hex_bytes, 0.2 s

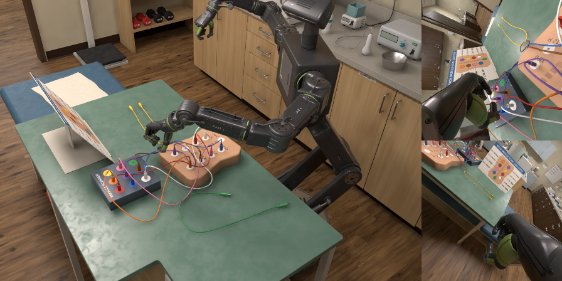R -17 880 1911, 1 100 -1, -76 0 -65, 11, tips 17 28 107, 17 66 108, 6 43 74, -10 40 66, -21 39 60. L -184 929 1114, -35 89 -28, 62 -1 -78, 9, tips 18 -30 107, 18 -64 108, 6 -43 75, -10 -40 66, -22 -39 60. Base. Camera 1989, 1 62 78, 100 -1 0

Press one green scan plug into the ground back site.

800800800800800800E1D8008008008008008008008008008008008008008008009319E477E8BE9A49CAE81800800800800800800800800800800800800800800800800800800
